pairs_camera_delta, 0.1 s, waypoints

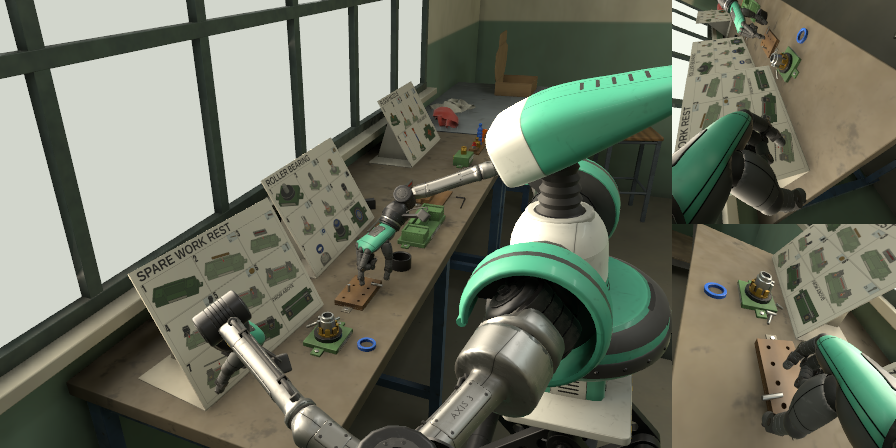R 99 138 1457, 1 97 23, -86 13 -50, 39, tips 15 10 125, 15 85 125, 6 43 74, -10 40 66, -22 39 60. L -175 256 971, -37 78 50, -41 34 -84, 39, tips 15 -10 125, 15 -83 126, 6 -44 74, -10 -40 66, -22 -39 59. Base. Camera 782, -3 -91 -42

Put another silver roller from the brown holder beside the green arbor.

R: position x=+2 y=-1 z=-1 rotation rx=-2.6 ry=+11.1 rz=+4.0 grip=-12 thumb thumb_x=+0 thumb_y=+10 thumb_z=+0 index index_x=+0 index_y=-9 index_z=+0 middle middle_x=+0 middle_y=+0 middle_z=+0 ring ring_x=-1 ring_y=+0 ring_z=+0 little little_x=+1 little_y=+0 little_z=+0 | L: position x=+0 y=-1 z=+0 grip=+1 thumb thumb_x=+0 thumb_y=+0 thumb_z=+0 index index_x=+0 index_y=-1 index_z=+0 middle middle_x=+0 middle_y=+0 middle_z=+0 ring ring_x=+0 ring_y=+0 ring_z=-1 little little_x=+1 little_y=+0 little_z=-1 | base forward=+0 left=+0 turn_left=+0.0
